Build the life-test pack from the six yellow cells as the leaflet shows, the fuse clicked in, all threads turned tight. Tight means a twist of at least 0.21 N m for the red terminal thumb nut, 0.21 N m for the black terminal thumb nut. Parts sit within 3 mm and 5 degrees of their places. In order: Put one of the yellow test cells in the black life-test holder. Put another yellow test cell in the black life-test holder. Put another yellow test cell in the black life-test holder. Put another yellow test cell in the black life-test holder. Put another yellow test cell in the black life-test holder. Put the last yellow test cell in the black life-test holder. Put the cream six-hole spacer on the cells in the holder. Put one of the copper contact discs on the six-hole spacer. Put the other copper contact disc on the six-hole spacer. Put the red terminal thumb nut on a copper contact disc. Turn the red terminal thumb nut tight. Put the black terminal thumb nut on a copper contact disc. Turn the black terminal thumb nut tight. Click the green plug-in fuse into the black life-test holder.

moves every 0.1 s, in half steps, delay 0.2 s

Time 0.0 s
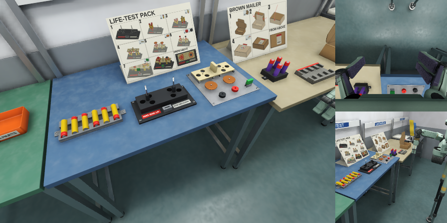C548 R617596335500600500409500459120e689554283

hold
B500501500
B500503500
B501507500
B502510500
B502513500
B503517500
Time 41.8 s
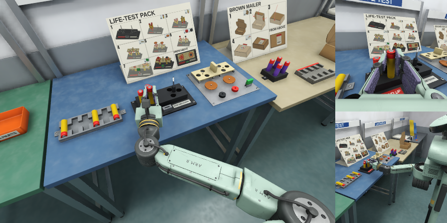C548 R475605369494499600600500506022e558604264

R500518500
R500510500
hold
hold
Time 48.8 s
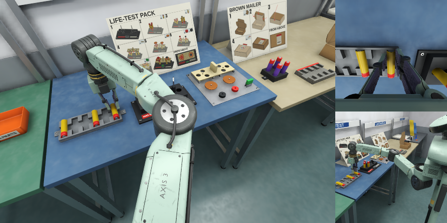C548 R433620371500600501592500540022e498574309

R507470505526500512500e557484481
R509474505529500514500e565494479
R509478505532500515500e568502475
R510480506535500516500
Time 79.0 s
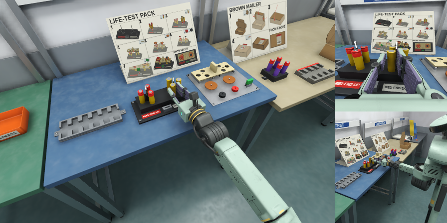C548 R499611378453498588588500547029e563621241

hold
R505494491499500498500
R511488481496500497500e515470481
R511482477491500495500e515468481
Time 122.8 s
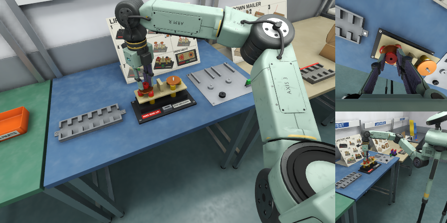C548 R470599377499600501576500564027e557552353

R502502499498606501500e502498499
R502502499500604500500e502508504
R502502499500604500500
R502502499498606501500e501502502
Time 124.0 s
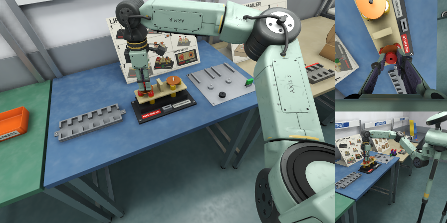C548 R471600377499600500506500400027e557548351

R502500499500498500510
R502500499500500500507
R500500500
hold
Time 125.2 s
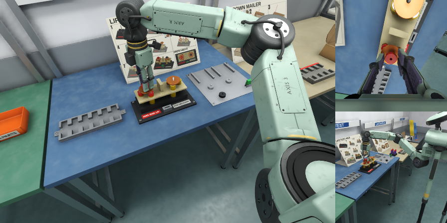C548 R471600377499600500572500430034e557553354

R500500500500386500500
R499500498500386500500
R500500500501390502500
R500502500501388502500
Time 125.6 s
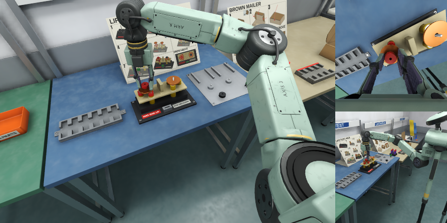C548 R471600377500600500600500506034e556559356

R500500500500388500500e500498500
R499500498500390500500
R500498500500388500500
R500502500500390500500e502502499
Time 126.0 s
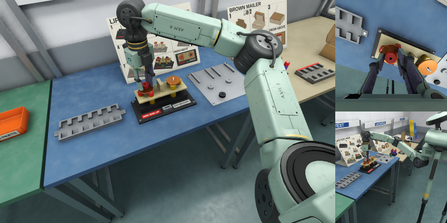C548 R471600377499600500564501577034e556562357

R500500500500388500500e503490496
R500498500501388502500
R500500500501388502500e499506503
R500502500500388500500e501492497
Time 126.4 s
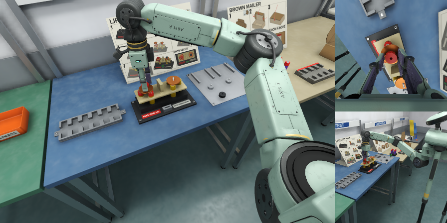C548 R471600377500600500486500599034e556562357

R500500500502388499500
R500498500500388500500
R500502500500388500500e501494497
R500502500500390500500
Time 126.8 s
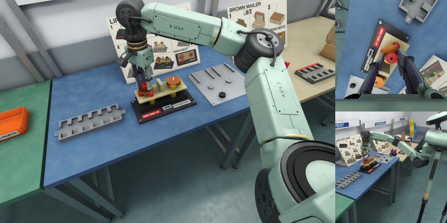C548 R471599377500600500417500556034e556562357

R500498500500388500500
R498500501500388500500e499508503
R501500502500390500500e503488496
R502500499500388500500
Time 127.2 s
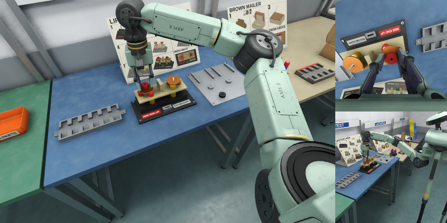C548 R471600377500600500403500475034e556563357

R500500500500394500500
R498502501500432500500
hold
hold
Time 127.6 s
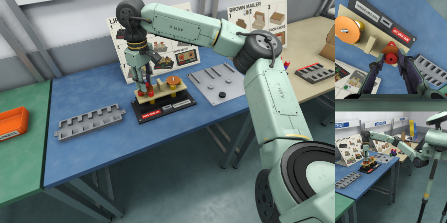C548 R471600377500600500443500418034e555563357

R500500500500500500486
R500500500
hold
hold
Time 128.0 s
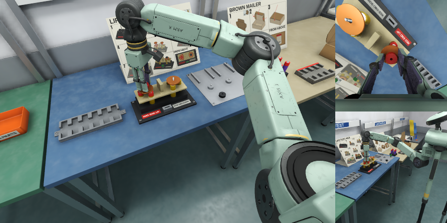C548 R471600377500600500460500408034e555564357

hold
hold
R500500500500500500490
hold
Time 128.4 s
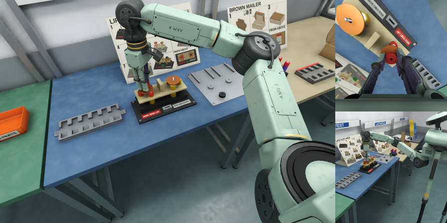C548 R471600377500600500460500408027e555564357

R500500500500508500500
R500500500500548500500
R500500500500588500500
R500500500500608500500
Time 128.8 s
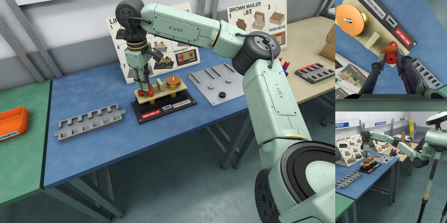C548 R471600377500600500458500409027e555563357

R500500500500612500500e506472490
R500500500500612500500
R501500502500612500500
R501498502500612500500
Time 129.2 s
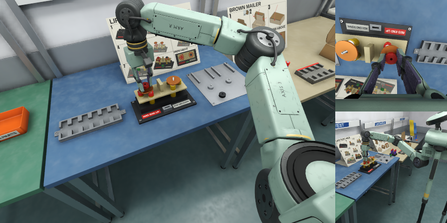C548 R471600377500600500408500461027e556559356

R501498502500614500500
R501498502500612500500
R501498502500612500500e501492497
R503498501499612498500
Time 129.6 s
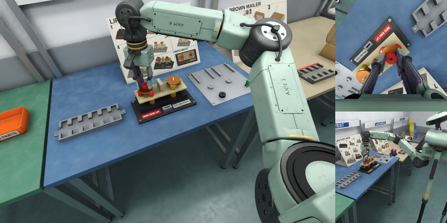C548 R470600377499600500405500532027e557554354

R503498501499612498500e501494497
R503498501499614498500e499506503
R503498501499614498500
R503498501499614498500e499508503
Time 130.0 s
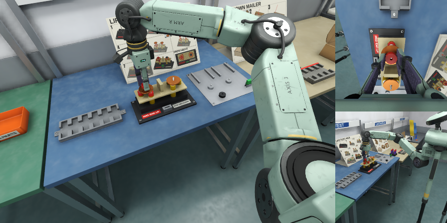C548 R470600377499600500469500595027e557552353

R503498501499612498500
R504498500499612498500e501494497
R504498500497612499500e501504502
R504498500497614499500
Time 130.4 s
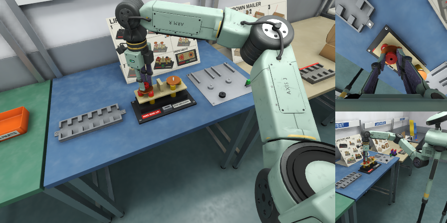C548 R470600377499600500551500586027e557552353

R504498498500614500500e500500500
R504498498500612500500e501504502
R504498498498612501500e500500500
R504498498498610501500e501504502
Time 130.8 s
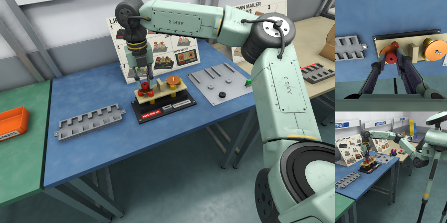C548 R470600377499600501598500520027e557552353

R502498499498610501500
R502498499498612501500e500498500
R502498499499614498500e499504503
R502498499499612498500
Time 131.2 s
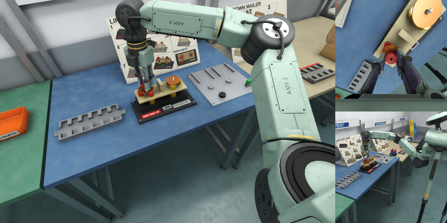C548 R470600377499600500581501441027e557552353

R502498499500604500500
R502498499500564500500
R502498499498524501500
hold
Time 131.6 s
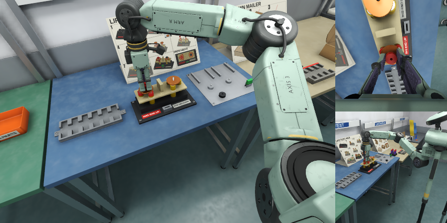C548 R471600377499600500512501401027e557550352

hold
R500498500499498498510
R500498500499498498507
hold
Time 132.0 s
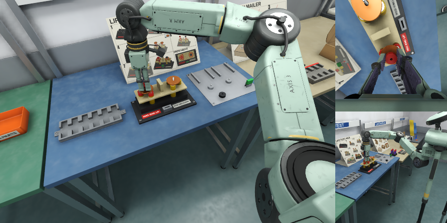C548 R471600377499600500501500400027e557549352

hold
R500500500500492500500
R500500500500454500500
R500500500500412500500
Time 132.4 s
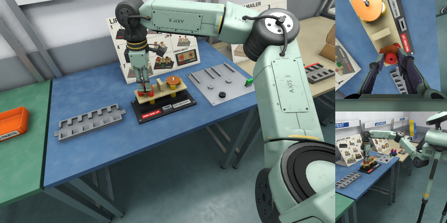C548 R471600377500600500501500400034e557549352

R500500500498392501500
R500500500500390500500e500534513
R499500498500390500500
R499500498500388500500
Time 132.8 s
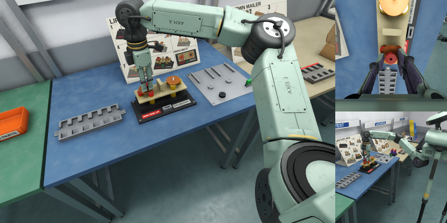C548 R471600377500600500553500415034e557552353

R500500500500388500500
R500502500500388500500
R500500500501386502500
R500500500500388500500
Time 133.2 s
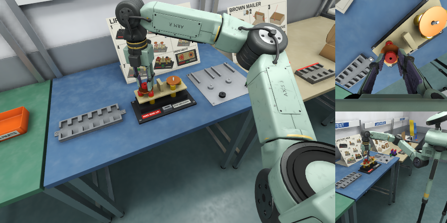C548 R471600377500600500598500482034e556558356

R500500500500388500500e501508502
R500500500500390500500e502498499
R500500500500388500500
R500500500500388500500e501508502
